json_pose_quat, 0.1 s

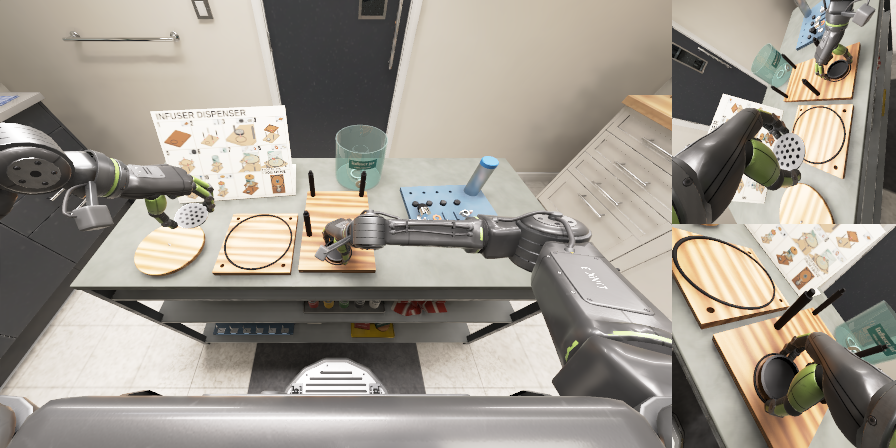R 448 0 39, -1 1 -100, 86 50 0, 70, tips 14 1 124, 24 86 125, 6 86 124, -10 42 57, -22 41 52. L 406 306 245, 11 12 -99, -71 71 0, 57, tips 15 -10 124, 24 -83 126, 6 -83 125, -10 -42 58, -22 -41 52. Base. Head 0 52. Camera 98 2 601, 62 0 -78, 0 -100 0
{"right": {"position": [0.448, 0.000, 0.039], "rotation": [0.005, -0.499, -0.867, -0.001], "gripper": 0.070, "thumb": [0.014, 0.001, 0.124], "index": [0.024, 0.086, 0.125], "middle": [0.006, 0.086, 0.124], "ring": [-0.010, 0.042, 0.057], "little": [-0.022, 0.041, 0.052]}, "left": {"position": [0.406, 0.306, 0.245], "rotation": [0.076, -0.381, 0.921, 0.034], "gripper": 0.057, "thumb": [0.015, -0.010, 0.124], "index": [0.024, -0.083, 0.126], "middle": [0.006, -0.083, 0.125], "ring": [-0.010, -0.042, 0.058], "little": [-0.022, -0.041, 0.052]}, "base": [0.000, 0.000, 0.000], "head": [0.001, 0.899]}

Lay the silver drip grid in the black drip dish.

{"right": {"position": [0.448, -0.001, 0.037], "rotation": [0.008, -0.500, -0.866, 0.002], "gripper": 0.079, "thumb": [0.014, -0.004, 0.124], "index": [0.024, 0.091, 0.125], "middle": [0.006, 0.092, 0.124], "little": [-0.021, 0.041, 0.052]}, "left": {"position": [0.406, 0.305, 0.245], "gripper": 0.042, "thumb": [0.015, -0.018, 0.124], "index": [0.023, -0.079, 0.126], "middle": [0.006, -0.079, 0.125], "ring": [-0.010, -0.042, 0.057], "little": [-0.021, -0.040, 0.053]}, "head": [0.000, 0.898]}
